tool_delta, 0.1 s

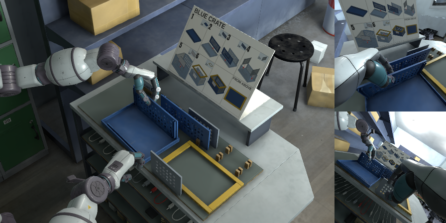R -123 1196 921, 29 86 41, 50 -50 70, 28, tips 21 34 153, 30 82 155, 6 82 155. L -71 1240 1315, 23 88 -42, -84 -4 -54, 0, tips 23 -48 153, 30 -69 151, 6 -67 152. Base. Camera 1361, 0 70 71, 100 0 0

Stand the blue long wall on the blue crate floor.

R500500500500500500499t500500501i500499500m500500500 L499500501500500500499t499500500i500501500m500501500 B500500500
